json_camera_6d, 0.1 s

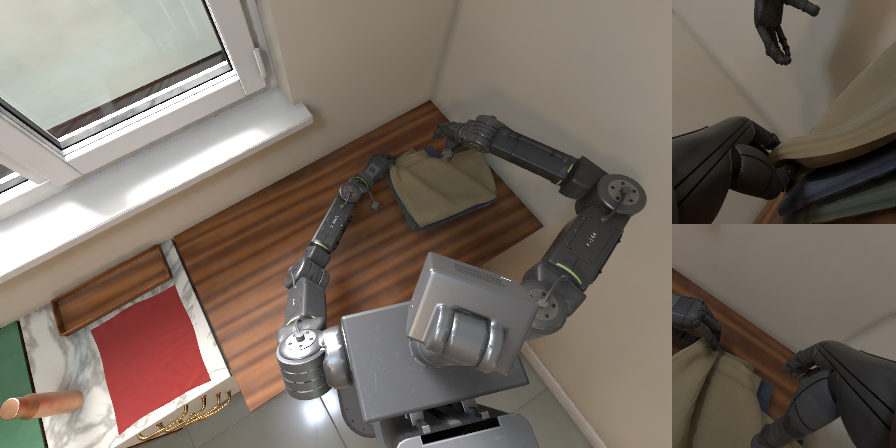R 310 -219 1023, 6 39 92, -33 -86 39, 71, tips 12 -1 106, 18 82 106, 3 84 105, -11 83 102, -22 80 90. L 177 -192 1169, 50 -24 83, -43 76 48, 0, tips 16 -41 101, 20 -54 107, 2 -46 105, -11 -41 102, -23 -43 92. Base. Camera 1068, -5 -37 -93
{"right": {"position": [0.310, -0.219, 1.023], "rotation": [-0.941, 0.328, -0.082, -0.333, -0.859, 0.388], "gripper": 0.071, "thumb": [0.012, -0.001, 0.106], "index": [0.018, 0.082, 0.106], "middle": [0.003, 0.084, 0.105], "ring": [-0.011, 0.083, 0.102], "little": [-0.022, 0.080, 0.090]}, "left": {"position": [0.177, -0.192, 1.169], "rotation": [0.751, 0.597, -0.281, -0.428, 0.765, 0.481], "gripper": 0.000, "thumb": [0.016, -0.041, 0.101], "index": [0.020, -0.054, 0.107], "middle": [0.002, -0.046, 0.105], "ring": [-0.011, -0.041, 0.102], "little": [-0.023, -0.043, 0.092]}, "base": [0.000, 0.000, 0.000]}

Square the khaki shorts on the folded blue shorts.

{"right": {"position": [0.288, -0.233, 1.056], "rotation": [-0.969, 0.242, -0.040, -0.236, -0.875, 0.423], "gripper": 0.072, "thumb": [0.012, -0.003, 0.105], "index": [0.018, 0.081, 0.105], "middle": [0.003, 0.081, 0.105], "ring": [-0.011, 0.080, 0.102], "little": [-0.023, 0.080, 0.089]}, "left": {"position": [0.177, -0.192, 1.169], "rotation": [0.751, 0.598, -0.280, -0.430, 0.764, 0.481], "gripper": 0.000, "thumb": [0.018, -0.065, 0.085], "index": [0.016, -0.027, 0.095], "middle": [0.004, -0.037, 0.100], "ring": [-0.011, -0.042, 0.102], "little": [-0.023, -0.043, 0.092]}, "base": [0.000, 0.000, 0.000]}
